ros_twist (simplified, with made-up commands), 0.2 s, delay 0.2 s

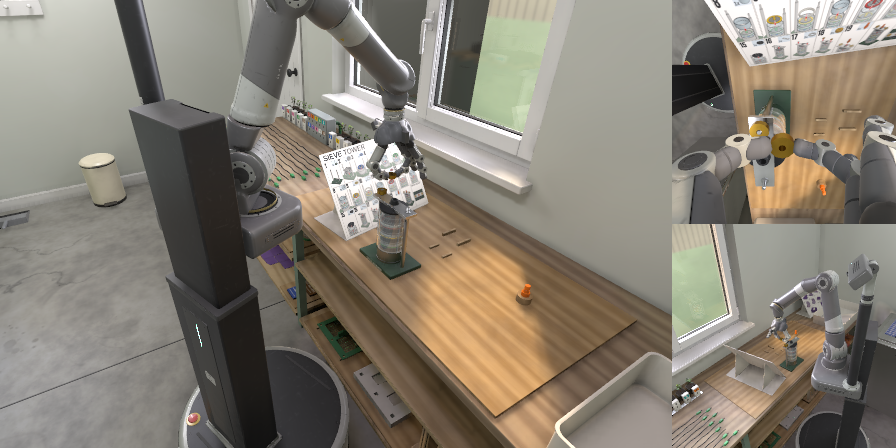R 458 -164 263, -2 -7 -100, 93 -37 0, 23, tips 0 -26 157, 30 108 170, 0 20 160, -30 94 176. Base. Camera -479 -742 780, 64 55 -53, 65 -76 0

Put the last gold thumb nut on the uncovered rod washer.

twist: {linear: {x: -0.097, y: -0.136, z: 0.010}, angular: {x: 0.01, y: 0.00, z: 1.30}}
gripper: {position: 0.008}
thumb: {thumb_x: 0.000, thumb_y: 0.000, thumb_z: 0.000}
index: {index_x: 0.000, index_y: 0.000, index_z: 0.000}
middle: {middle_x: 0.000, middle_y: 0.000, middle_z: 0.000}
ring: {ring_x: 0.000, ring_y: 0.000, ring_z: 0.000}
cmd_vel: {linear: {x: 0.000, y: 0.000}, angular: {z: 0.00}}
